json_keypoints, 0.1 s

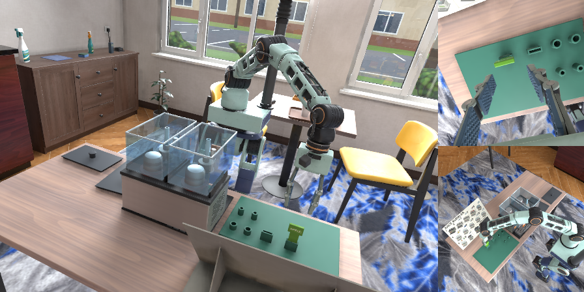R 551 411 179, 9 -1 -100, -1 -100 1, 60. Base. Camera 1327 389 691, -85 -29 -44, -37 92 11
{"arm": {"points": [540.2, 412.6, 298.5, 551.6, 450.8, 178.5, 550.7, 371.0, 179.5]}, "base": [0.0, 0.0, 0.000]}

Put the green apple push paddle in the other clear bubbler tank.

{"arm": {"points": [544.7, 421.9, 279.4, 557.3, 461.0, 159.8, 556.5, 381.2, 160.2]}, "base": [0.1, -0.1, 0.000]}
